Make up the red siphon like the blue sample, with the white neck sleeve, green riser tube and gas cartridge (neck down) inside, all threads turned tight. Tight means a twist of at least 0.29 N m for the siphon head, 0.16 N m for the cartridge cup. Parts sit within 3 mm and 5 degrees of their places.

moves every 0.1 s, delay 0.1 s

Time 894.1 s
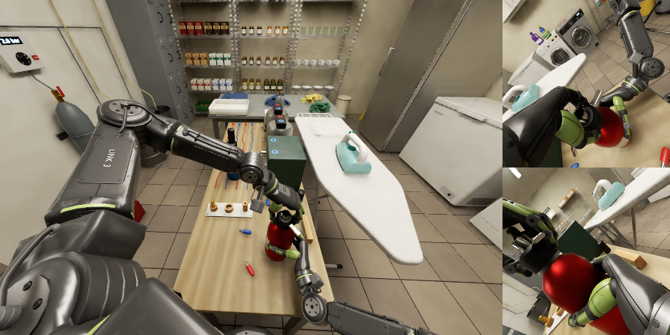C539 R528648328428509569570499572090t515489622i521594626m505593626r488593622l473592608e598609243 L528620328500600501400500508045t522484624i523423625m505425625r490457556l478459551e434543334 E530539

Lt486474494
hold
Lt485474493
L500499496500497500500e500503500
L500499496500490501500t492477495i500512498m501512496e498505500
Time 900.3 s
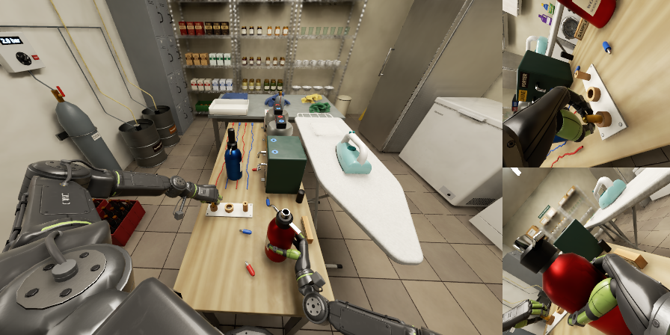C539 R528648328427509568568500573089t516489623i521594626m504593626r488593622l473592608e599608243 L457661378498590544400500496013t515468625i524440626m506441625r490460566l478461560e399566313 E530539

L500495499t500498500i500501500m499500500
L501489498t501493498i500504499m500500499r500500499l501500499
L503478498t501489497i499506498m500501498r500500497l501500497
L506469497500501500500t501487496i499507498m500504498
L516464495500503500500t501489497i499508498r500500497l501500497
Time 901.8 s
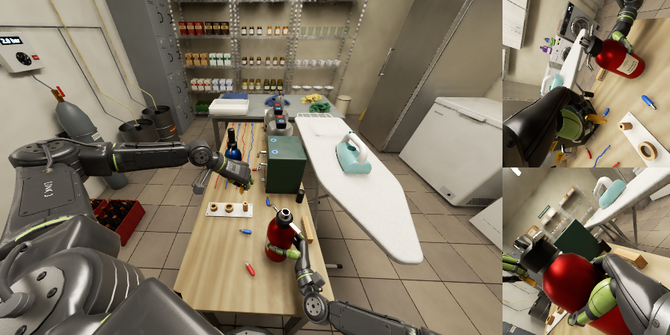C539 R528648328427509568568500573089t516489623i521594626m504593626r488593622l473592608e599608243 L495616362508591541402500520008t514465624i524439626m506445624r490459557l479460552e401557316 E530539

L535464473498507500500
L533465471498508500500r499499499l500499499
L533468468499508500500
L533474465499508501500e522483514
L533481462499509501500e524482514
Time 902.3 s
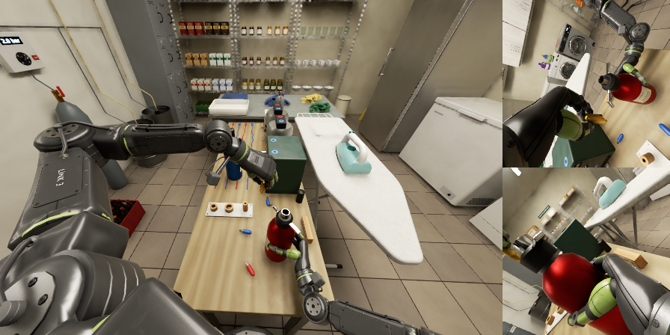C539 R528648328427509568568500573089t516489623i521594626m504593626r488593622l473592608e599608243 L513599346513592537406500533008t515465624i524439626m506445624r490458556l478458551e410551324 E530539

L531489460499509500500
L527495463499508500500
L519499471499506500500
L512499481499504500500
L505499490
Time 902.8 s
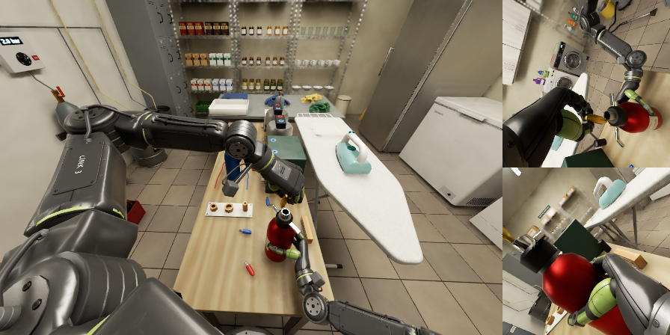C539 R528648328427509568568500573089t516489623i521594626m504593626r488593622l473592608e599608243 L527595329517593533411500546008t515465624i524439626m506445624r490458556l478458551e423544330 E530539

hold
hold
hold
L500500501497500498500
L500500503494500496500
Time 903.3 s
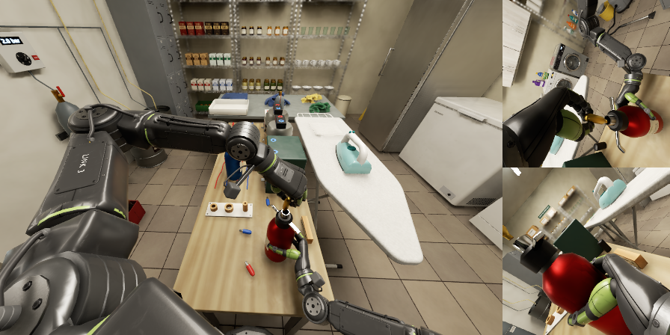C539 R528648328427509568568500573089t516489623i521594626m504593626r488593622l473592608e599608243 L528595327517593532412500547008t515465624i524439626m506445624r490458556l478458551e424544331 E530539

L499501505492500494500
L499502504492500494500
L500505503495500496500
L501508500498500498500
L501510499
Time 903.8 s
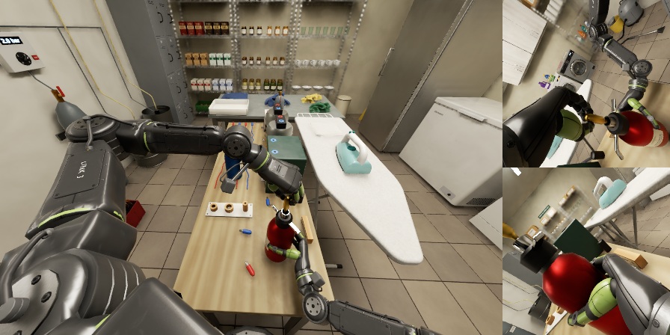C539 R528648328427509568568500573089t516489623i521594626m504593626r488593622l473592608e599608243 L528597329526594521412514546008t515465624i524439626m506445624r490458556l478458551e421549330 E530539

L500510498
L500508499
L500507499t503493498i499508497r500499500
Lt501498499i500503499m500500499
Lt500501500i500499500m500499500r500501500
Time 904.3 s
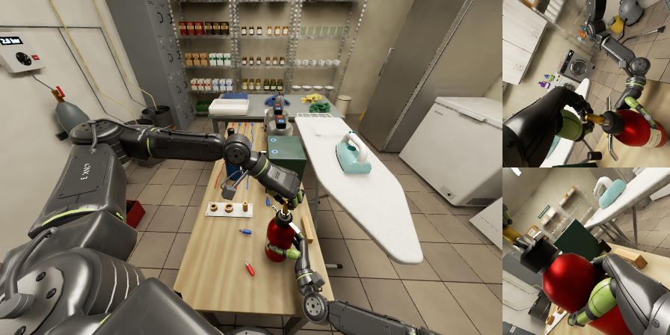C539 R528648328427509568568500573089t516489623i521594626m504593626r488593622l473592608e599608243 L528602329526594521412514546008t515465624i524439626m506446624r490458556l478458551e420552330 E530539

L501499498t500503500i499497500m500496500r500501500
Lt500505500i500495500m500494501
Lt500508500i499493500m500488501r500500503l500502504
Lt500506500i500496500m500491501r500501503l500501503
Lr500501507l501502506
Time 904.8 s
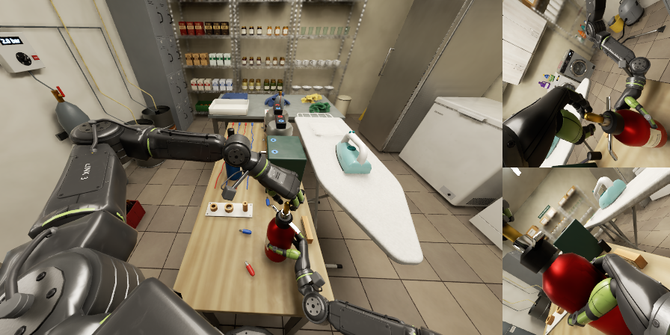C539 R528648328427509568568500573089t516489623i521594626m504593626r488593622l473592608e599608243 L528602329526594521412514546023t515472624i524433626m506436625r490459558l478459553e420552330 E530539

Ll501500503
Ll500500503
Lr500500502l500500502
Lr500500502
Lr500500502
Rt496518502m501486499l499497501 Ll501501501
Lt500507502i500491500m500495501r500500502l501501501
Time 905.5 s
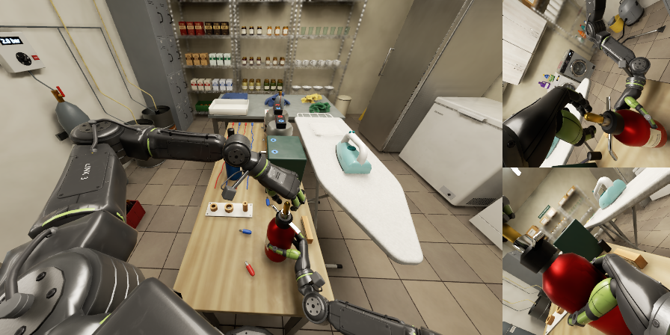C539 R528648328427509568568500573089t516489623i521594626m504593626r488593622l473592608e599608243 L528602329526594521412514546027t515474624i524432626m506433625r490460565l478461558e420552330 E530539

Lt499527502i500471498m500479501r500501512l501501507
Lt499545494i499452490m499461496r497477541l499493530
Lt501548485i497449481m498449486r495435546l494460545
Lt499537481i497466483m498457482r498411524l488423525
Lt500520486i498484489r500431499l490425499
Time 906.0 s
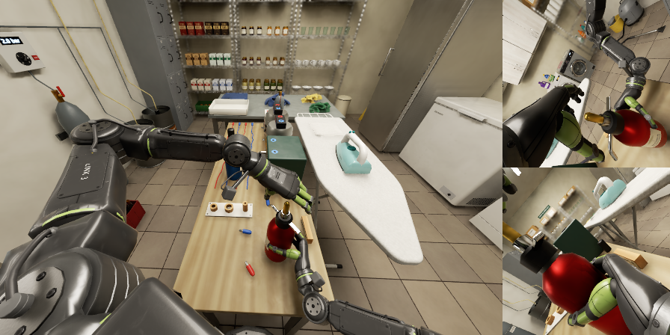C539 R528648328427509568568500573089t516489623i521594626m505593626r488593622l473592608e599608243 L528602329526594521412514546096t515522618i522380614m505387618r486422614l476442600e420552330 E530539

Lt501508493m500489493r502467489l496454483
Lt501503497r501490494l502485488
Rt497513502i500491501m500489499r500496501l500498501 L500498499i500499500m500499500l501493492
Rt499504501i500497501m500496500r500499500l500499500 L500494499t500501499e502496500
R501499498t500499500i500501500m500501500r500501500l500501500 L500487499e500492499
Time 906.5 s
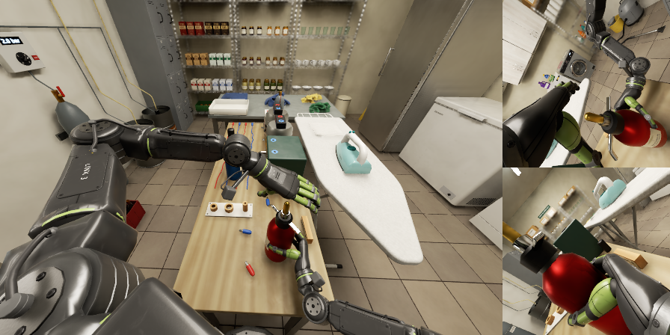C539 R528648328427509568568500573090t516489623i521594626m504594626r488593622l473593608e599608243 L528602329526594521412514546096t515536607i521370607m504370608r488369605l470377586e420552330 E530539

R504498495t500497499i500502500m500503500r500503500l500503499 L501479498
R508497491t500496499i500503500m500505500r500505500l499505498 L501474498
R515494486t500490495i500519492m500520495r500519496l498519489 L501475498
R520494481t500483490i500527485m500526488r500530487l498526482 L501482498
R522493478t499480486i500527483m500525486r500529483l498525480e520489484 L500491498
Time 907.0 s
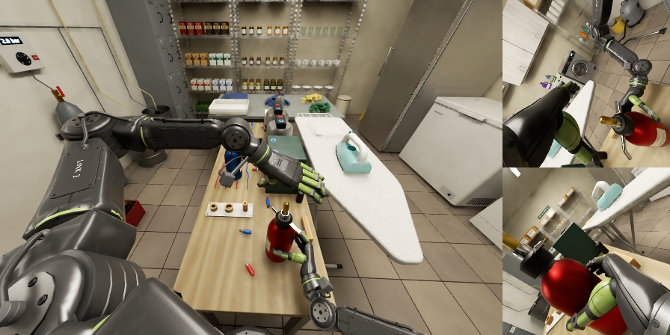C539 R533647324427509568568500573096t516480620i521606623m504607624r488606620l472604603e602607240 L528591329526594521412514546096t515536606i521370607m504370608r488369604l469375584e420547329 E530539

R523493478t499486488i500515489l498515486e520487483 L500496499
R522493479t500495494i500509493m500510492r500508493e518488482 L500499499
R520494479t499499497i500504497l499504495e516490481
R516495484t500500499e512492485
R511495490e509493490
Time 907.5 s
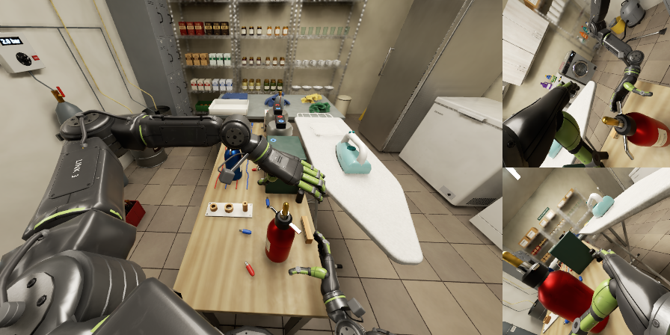C539 R544644313427509568568500573096t515464607i521629607m504629609r488631605l470624585e612601230 L528590329526594521412514546096t515536606i521370607m504370608r488369604l469375584e420547329 E530539

R505489495500498500500e508491495
R501481498500496500500e509487497
R501468500500493500500e514477497
R501456500501490500500e518468496
R501448500500489500500e519463493
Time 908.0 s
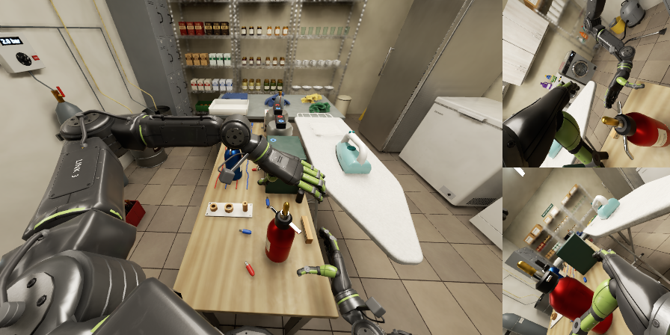C539 R546633312422509562562500578096t515464606i521630607m504630608r488631605l470624584e618594227 L528590329526594521412514546096t515536606i521370607m504370608r488369604l469375584e420547329 E530539

R501445500500488500500e517461491
R501443500501488500500e515461490
R501444500500488501500e512462490
R500444501500488501500
R500443501501488500500
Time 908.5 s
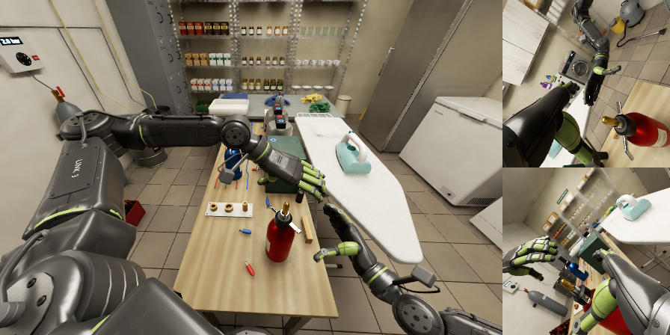C539 R546604312410509543543500590096t515464606i521630607m504630608r488631605l470624584e627573222 L528590329526594521412514546096t515536606i521370607m504370608r488369604l469375584e420547330 E530539

R500446500501488500500
R499450500500489500500
R499462500500491500500e501502492
R499475499501494500500e500511493
R500489499
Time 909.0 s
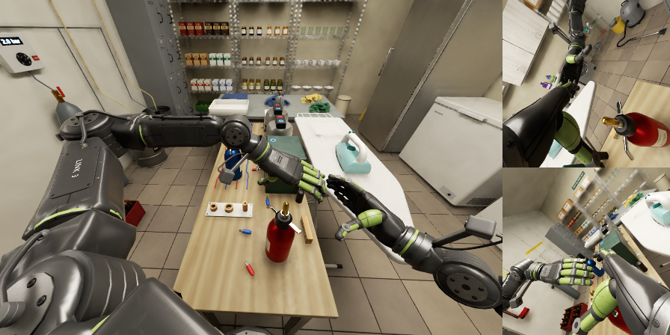C539 R546579312404509525525500597096t515464606i521630607m504630608r488631605l470624584e629564216 L528590329526594521412514546096t515536606i521370607m504370608r488369604l469375584e420547330 E530539

hold
R499498499
hold
hold
hold
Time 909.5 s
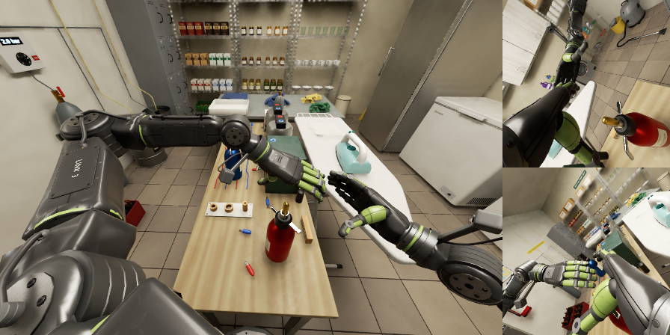C539 R547577312404509525525499597096t515464606i521630607m504630608r488631605l470624584e629566215 L528590329526594521412514546096t515536606i521370607m504370608r488369604l469375584e420547329 E530539

hold
hold
hold
hold
B500499503
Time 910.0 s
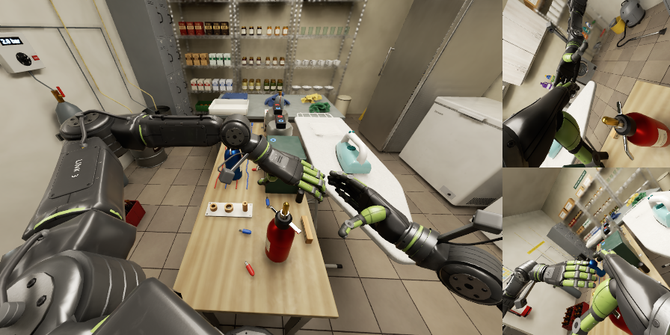C539 R546577312403509525525499597096t515464606i521630607m504630608r488631605l470624584e629566215 L528590329526594521412514546096t515536606i521370607m504370608r488369604l469375584e420547329 E530539

B499498511
B498496522
B497494533
R499499498 B496491542
B496490551
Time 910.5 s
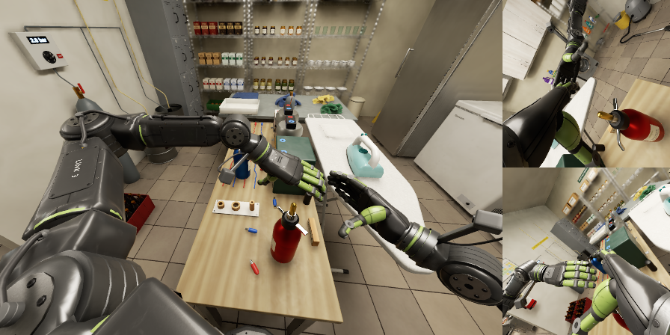C539 R546577312403509525525499597096t515464606i521630607m504630608r488631605l470624584e629566213 L528590329526594521412514546096t515536606i521370607m504370608r488369604l469375584e421547331 E530539

B495488559
B495487565
B494486570
B494485575
B494484578
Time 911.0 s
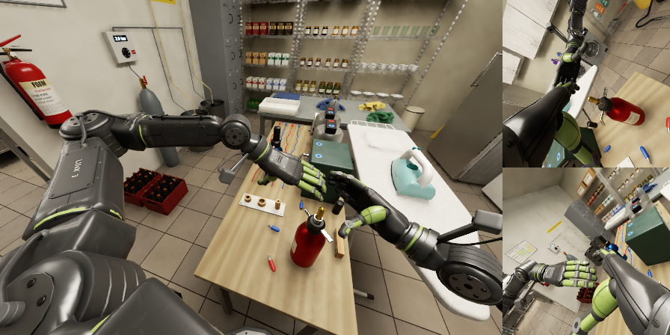C539 R546578312403509525525499597096t515464606i521630607m504630608r488631605l470624584e628566212 L528590329526594521412514546096t515536606i521370607m504370608r488369604l469375584e422547332 E530539

B494484580
B494484580
B494485578
B494485575
B495486571
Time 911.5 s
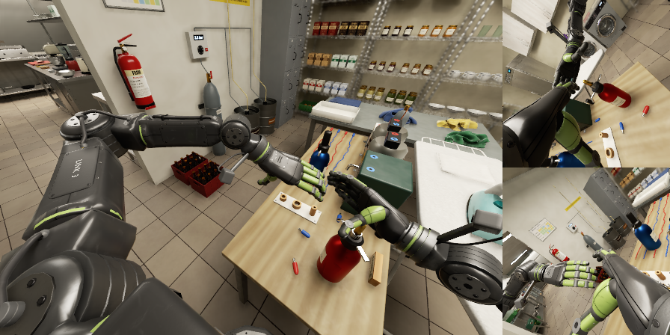C539 R546578312403509525525499597096t515464606i521630607m504630608r488631605l470624584e628566212 L528590329526594521412514546096t515536606i521370607m504370608r488369604l469375584e422547333 E530539

B495487566
B495488559
B496490551
B497492542
B497493533
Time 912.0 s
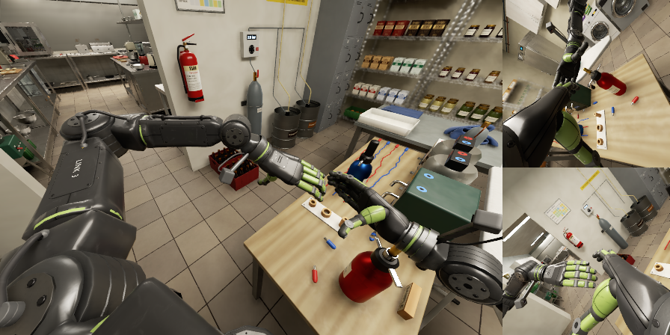C539 R546577312403509525525499597096t515464606i521630607m504630608r488631605l470624584e629566214 L528590330526594521412514546096t515536606i521370607m504370608r488369604l469375584e421547331 E530539

B498495523
B499498513
hold
hold
hold
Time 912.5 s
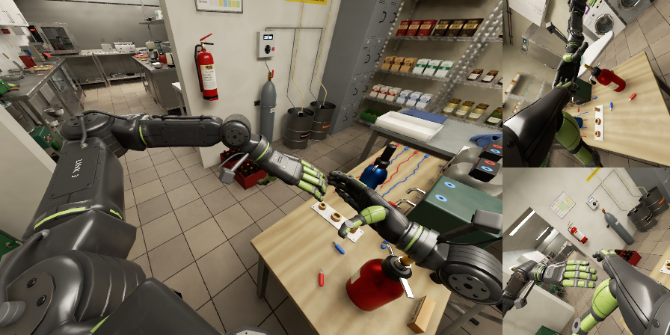C539 R546578312403509525525499597096t515464606i521630607m504630608r488631605l470624584e629566215 L528590329526594521412514546096t515536606i521370607m504370608r488369604l469375584e420547330 E530539

hold
hold
E494500
E474500
E443500
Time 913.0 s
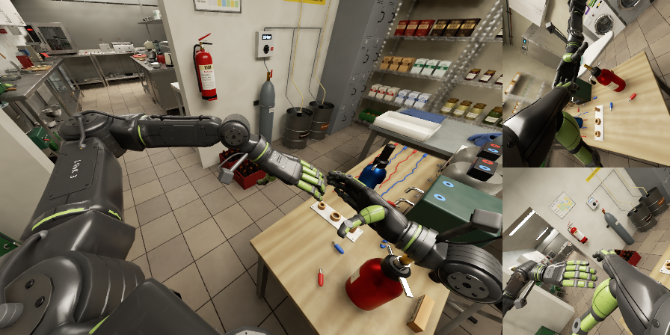C539 R545578312403509523523499597096t515464606i521630607m504630608r488631605l470624584e629566217 L526590330526594521412514545096t515536606i521370607m504370608r488369604l469375584e418547328 E529539

E409500
E380500
E363500
E360500
E370500
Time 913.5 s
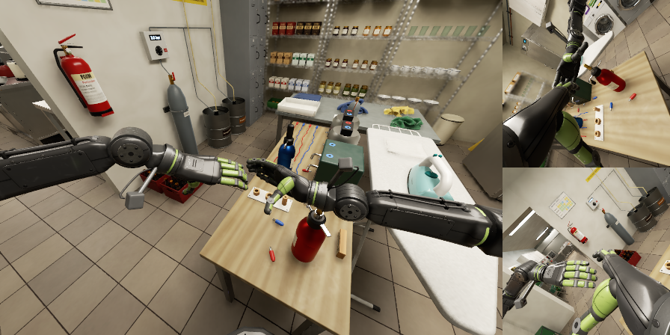C539 R495578323405509469469499595096t515464606i521630607m504630608r488631605l470624584e617566285 L470590328511594531401514492096t515536606i521370607m504370608r488369604l469375584e378547270 E498539

E393500
E427500
hold
hold
hold
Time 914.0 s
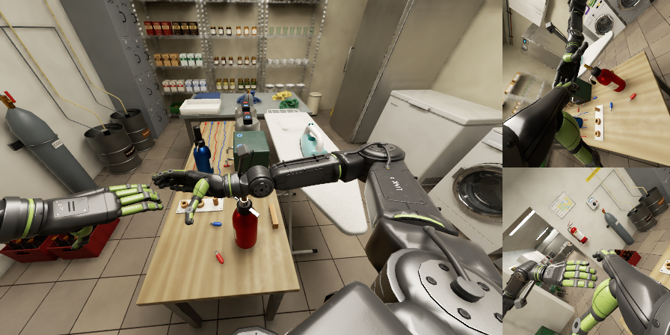C539 R453578310429509430430499571096t515464606i521630607m504630608r488631605l470624584e579566331 L428590303496594533415514448096t515536606i521370607m504370608r488369604l469375584e373547211 E471539

hold
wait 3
Rt500501501i500499501
Rt500505505i501494506m500497503r499491505l500499501
Rt503512511i502487512m501490510r499456510l501480516
Rt498520514i502480514m502486512r501419488l506439517
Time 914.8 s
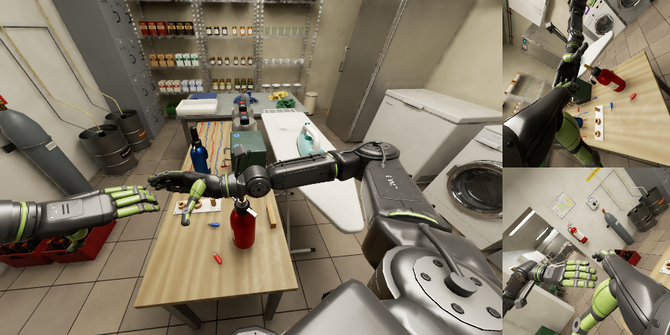C539 R452578310430509429429499570096t515466609i522627611m504629610r487625607l470623586e578566332 L428590302495594533416514448096t515536606i521370607m504370608r488369604l469375584e373547209 E471539

Rt500519512i501479512m502484512r502424465l509420489
Rt502513507i501487506m501485508r500455456l507438460
Rt501506503i500491504r500487473l504473461 Ll500500501
Ri500494503l501496479
Ri500494502m500498501r501500498 Ll500499499
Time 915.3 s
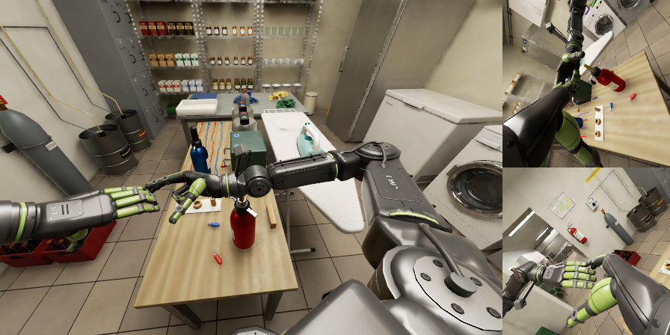C539 R452578310430509430429499571096t516487623i524609623m506608625r489541571l478539564e578566332 L428590302495594533416514448096t515536606i521370607m504370608r488369604l470376584e373547209 E471539

R498499501501500499500t499512501i500485502m500487500r501500495l500500496 L502501501498498499500t500492507i500512510m500512510r500512510l501505505
R496500508502502498500t499513501i500484501e497509501 L505504503496496497500t500491509i500504504m500503503r500506506l501503503
R492501519503504497500t500514501m500487500e496519500 L510509507492493495500t500496503i500503502m500501500r499506505l501504504
R489503533505507495500i500489500m500487501e492519500 L514514511488489491500t500498501i500506503m500505503r499505503l501502502
R487504543506509493500t500506501i500489500m500487501e489508503 L519520515484485487500t500499500m500505504r500505503l501502502
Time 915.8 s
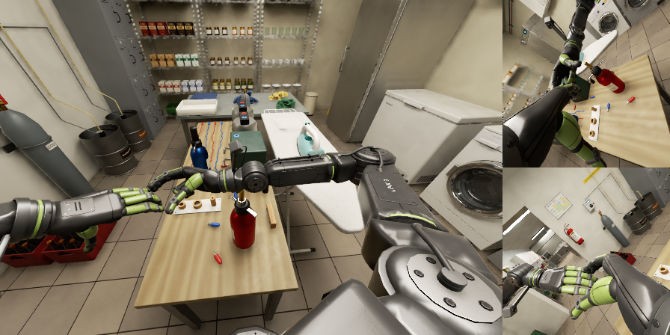C539 R450579317427514433432499574076t515500624i524590625m506593625r490540566l478539559e577570332 L430593304499597524421514440096t515530613i521375612m504374612r488377611l471381590e373546213 E471539

R487504548506510492500t500503499i500495500m500488500 L523526518481482483500i500505504l501502502
R488504551507511492500t500501498i500496500m500495500 L525530520480480479500t500498502i500502502m500503503l500502503
R490504551507511491500t500506499i500497500m500496500 L525531520481478476500t500497502m500502502
R492504551506511491500t500509499m500498500 L525533519483478475500t500497502l500502502e507520527
R494503551506511491500t500502500m500497500 L525533518486478473500t500499500i500502501m500502500
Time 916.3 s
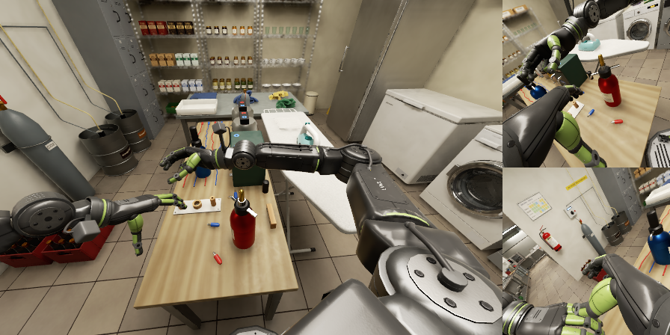C539 R443582344420533450447500585057t515508625i524580626m506580626r490540566l478539559e570570334 L444609313533594494454511412096t515526615i521382617m504381618r488381614l472384594e376550230 E471539

R496504550506511490500t500511499i500493499m500493498r500500498l501501499e482488506 L525534517489478472500t500499501i501500500m500501500
R499505549505511490500t500504500i500498500m500498500r500499500l501500500 L525534517491478471500t500499500
R505505545505511489500t501514499i500494500m500495499r500500498l501501499 L525534516494477470500i500499500m500499500
R512506538505512488500t500498500i500504500m500504501r500500501l500500501 L526535515497477469500
R517504530504512489500 L524532513499479472500
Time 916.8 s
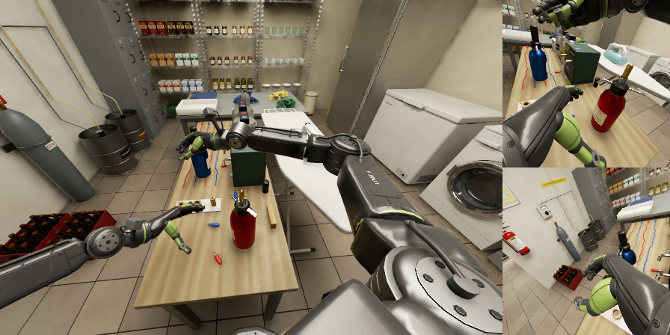C539 R443587372420553470465500594039t516520624i524574625m506574625r490540565l479539558e562565336 L460627324578562502498506400096t515524616i521382617m504382618r488381614l472386595e381570239 E471539

R518504521503511490500 L521527510501483477500
R518504517503509491500 L518522509503485480500
R520505516503509490500 L517522509504486482500
R524505518502511489500e503490500 L516521509504486483500e533546481
R527506519501512488500 L514519507504487484500e517511512
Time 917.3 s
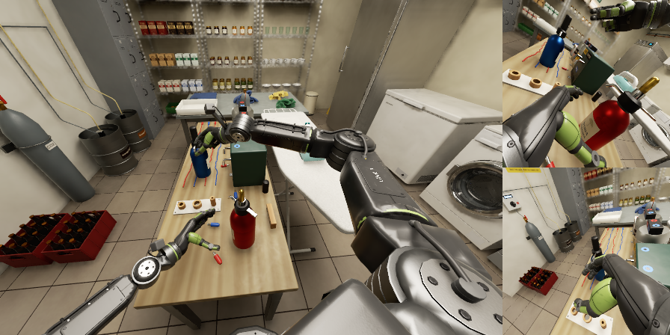C539 R454590385428568489484500599049t515515624i524579625m506578625r490540566l479539559e563562336 L472640331592527528529501404096t515524616i521382617m504382618r488381614l472386595e397611229 E471539

R530507519501512487500 L515513506506489483500e522515507
R533508518501513486500 L517510501507493484500e532527494
R536507515500513486500 L511506498e527525488
R537507512499513486500 L503501498e514513492
R537507510499513486500 Le507506495
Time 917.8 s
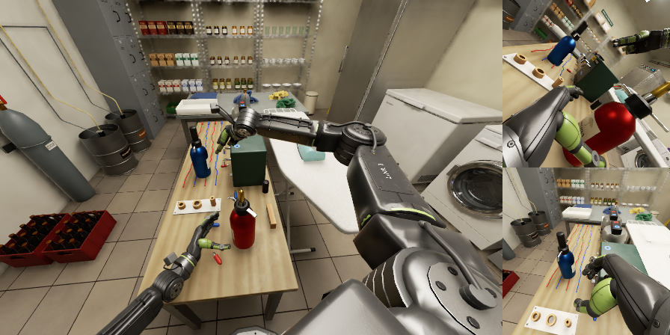C539 R473595395446584504508500600049t515515624i524579625m506578625r490540566l479539560e566557336 L476645334590509542542501409096t515524616i521382617m504382618r488381614l472386595e409622227 E471539

R537508509498513486500 Le574543465
R537507510497513486500 Le571540468
R537508511496513486500 L500499499500500500500e570539469
R535507511496513486500 Le570539468
R534507511496513487500 Le570539468
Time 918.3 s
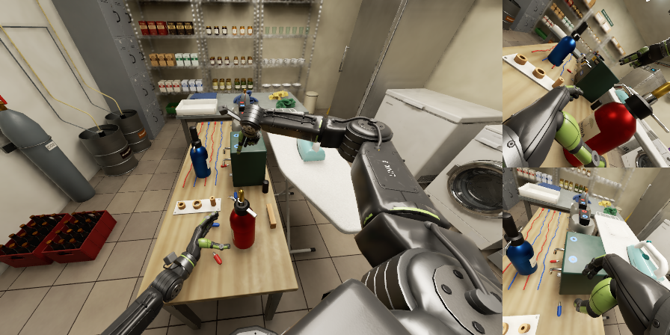C539 R494601402471595509532501595049t515515624i524579625m506578625r490540566l479539560e568554335 L476645334590510542542500409096t515524616i521382617m504382618r488381614l472386595e411623226 E471539

R533508510495513487500 Le570539468
R531512508494512488500 Le570539468
R525520505495510490500 Le570539468
R520530503496508493500 Le570539468
R512541501498505495500 Le570539468
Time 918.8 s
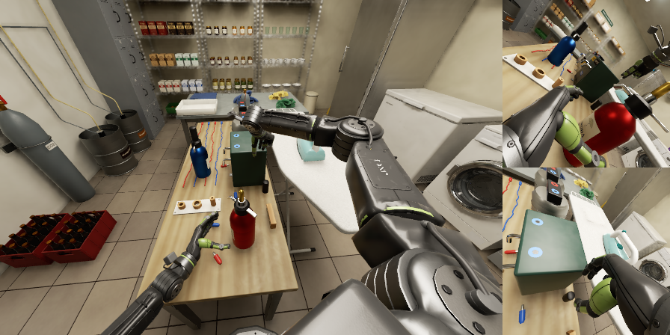C539 R512610406494600503552500585049t515515624i524579625m506579625r490540566l479539560e564553336 L476645334590510542542500409096t515524616i521382617m504382618r488381614l472386595e411623226 E471539

R507549500499503497500 Le570539468
R504552500499502498500 Le570539469
R504552500499502499500 Le570539469
R503553501499501499500 Le570539469
R503545501499501499500i501503500 Le570539468
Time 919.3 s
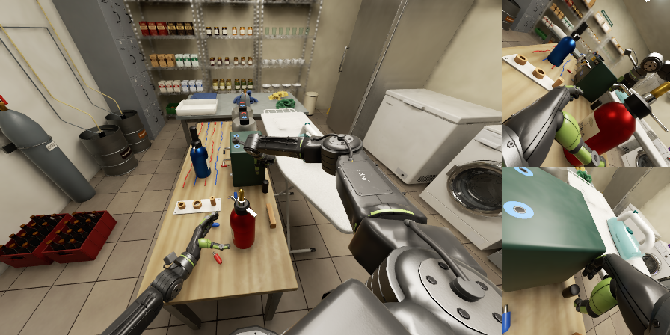C539 R516637407498600501557500582048t515515624i523577625m506579625r490540566l479539560e559564338 L476645334590510542542501409096t515524616i521382617m504382618r488381614l472386595e411623226 E471539

R502532501499501499500 Le570540468
R501519501i502504501 Le570540468
R500507501 Le570540468
R500501501i502504500 Le570540468
Le570540468
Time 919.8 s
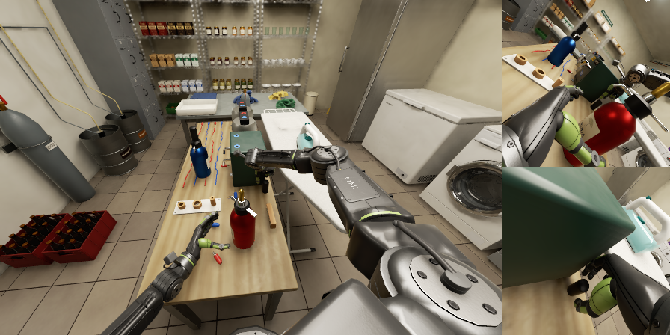C539 R517651407500600501558500581049t515515624i523578626m506579625r490540566l479539560e554572337 L476645334590510542542501409096t515524616i521382617m504382618r488381614l472386595e411623226 E471539

Le570540468
Ri502504500 Le570540468
Le570540468
Ri502505500 Le570540468
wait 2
R504499502 L505500501
R509501504 L511500503
R515503505 L519501505
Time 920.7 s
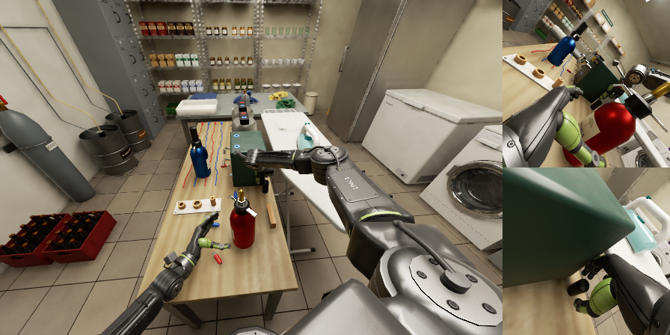C539 R517651407500600501558499582049t515515624i524578626m506579625r490540566l479539560e555573337 L476645335590510542542500409096t515524616i521382617m504382618r488381614l472386595e411624227 E470539

R517506506 L523502507
R513510506i501506499 L524502509
R505514501t500505500i499496500m500495500 L523501509t500499501i500507504m500505503r500504503l500505504
R500514498 L520501508t500496503
R499514497t500505500i499495500m500495500 L519501507i500507504m500505503r500504503l500505504
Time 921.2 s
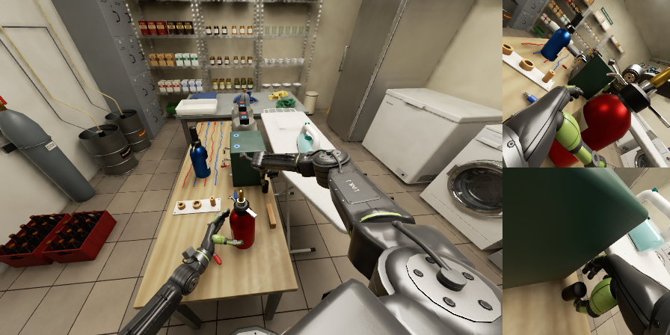C540 R523657408500600500558500582049t515515624i525582625m506578625r490540566l479539560e556575335 L488647338590510542542500409096t515524616i521383618m504382619r488382615l472387596e421628230 E470539

R499511498t500504500i499495500m500495500 L515500505t500496502i500504502m500505503r500505503l500503502
R500509499i500495500m500495500 L511500503t500497501r500505503
R500504499t500503500i500495500m500495500 L505500501t500498501m500503502
Rt500503500i500495500m500495500 L501499500t500502499m499500500
Rt500504500i500495500m500495500 Lt500497501i500503502m500502501
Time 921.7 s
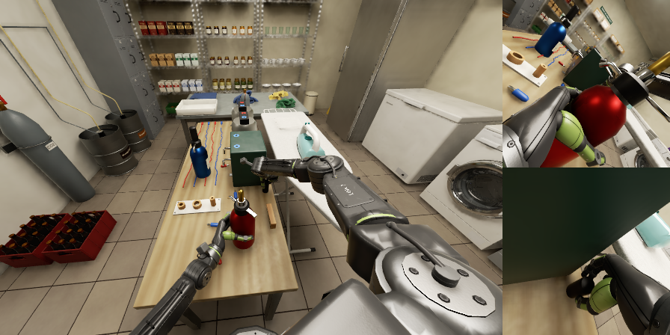C539 R523663408500600500557500582035t515521624i524573625m506569625r490540566l479539560e553579335 L495648341590510542542500409096t515518619i521391622m504390623r488389620l472393600e428629233 E471539

Ri500495500m500499500 Lt500498502m500505502r500504502l500504503
Rt500499500i500495500 Lt500496503i500505503r500505502
Rt500501500i500499500m500498499 Lt500497502i500506502m500505501
Rt500508498i499497499m500495498r500500499l500500499 Lt500495502i500501500m500505500r500504500l500502501
Rt501514497i499496499m500493498r500500497l501500497 Lt500499500i500498499m500505500r500505500l500502501
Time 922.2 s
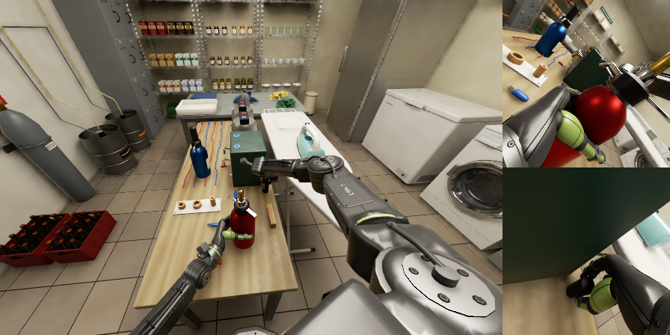C539 R523663408500600500557500582031t515521625i524568626m506567626r490540566l479539560e554579335 L495647341590510542542500409096t515517621i521395624m504395625r488394622l472397603e428629233 E471539

Rt501512498 Lm500505500
Rt501512498i499494499r500500497 Li500498499m500505500r499505500l500499500
Rr500500497l501500498 Lm500505500r499505500l500499500
Ri499494498l500500498 Li500498499m500505500r500505500
Rt501512497m500494498r500500497l500500498 Lm500501500r500501500l500504502
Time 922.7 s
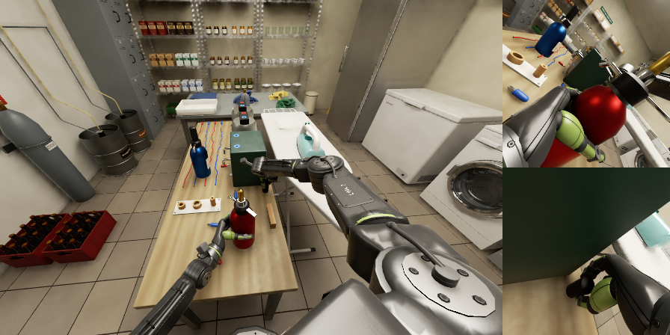C539 R523663408500600500557500582028t515524624i524568626m506566625r490540562l479539556e554579335 L495647341590510542542500409096t515516621i521393623m504403625r487402622l472398603e428629233 E471539

Rr500500497l500500498 Lt500493502i500502501m500502500l500504502
Lt500486503i500506502m500503500r500499500
Rt501513497m500493498r500501497l500501498 Lt500482504i500509503m500505501
Lt500486503m500507500
Lt500481504i500513503m500517499r500505501l500508503
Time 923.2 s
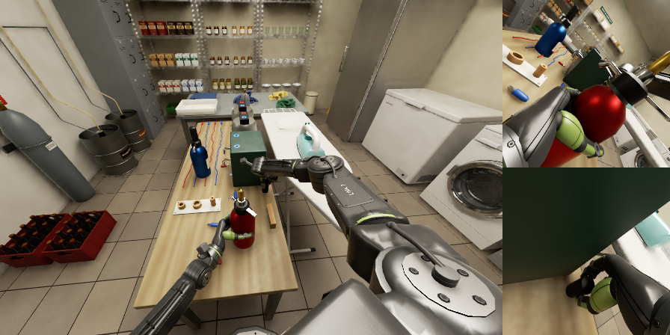C539 R523663408500600500557500582028t516524624i524568625m506566625r490540558l479540553e554579335 L495647341590510542542500409094t515508623i521397624m504402625r487402621l472401605e428629233 E471539

R499499499r499501499l500501499
R499498499 Ll500495497
R500496499t500511498m500494498r499501499l500501499 L500500499t501477504i500507501m500514499r500502500l501503502
R500491498
R498482494 L500501499i500505501m500513499l500494497
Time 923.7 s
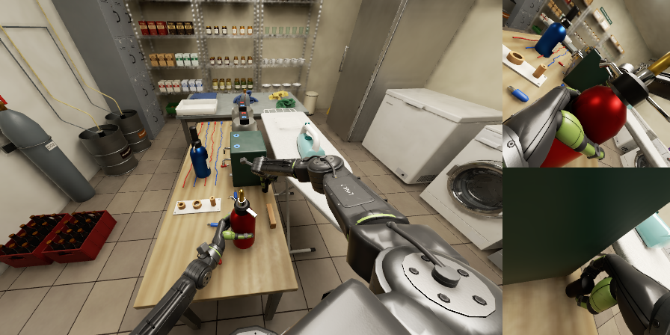C539 R523662408500600500557500582028t515524624i524568625m506566626r490542556l478541551e554579335 L495647342590509542542501409094t515512623i521401625m504405625r487404622l472403606e428629233 E471539

R496473490500498500500e513482503 Lt499477504r500503500l500501500
R493464483500496500500 L499501498
R491459476500495500500t500513497r500501500 Lt497478504m500514499l500499500
R489457471500494500500t501514497m500493497 L499501499l500498499
R487456470500493500500t501516497i499493499 Ll500506503
